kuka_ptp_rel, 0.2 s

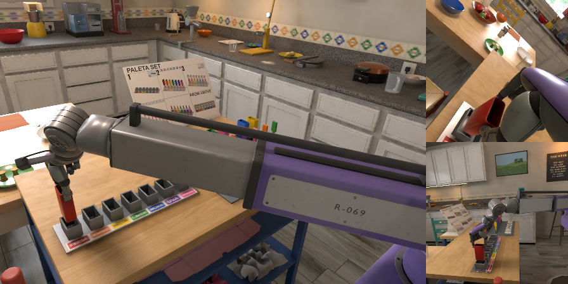R joints -39 95 220 -24 -66 41, 705 457 139, 1 -2 -100, 100 3 1, 22, tips 15 16 122, 15 73 123, 7 33 70, -8 29 64, -17 31 57. Torso joints 636. Base. Camera 25 564 589, 69 -57 -46, -62 -78 4

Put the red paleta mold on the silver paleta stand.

PTP_REL {A1 0.12, A2 -0.32, A3 0.4, A4 0.19, A5 0.37, A6 0.07}
GRIP(6.9)
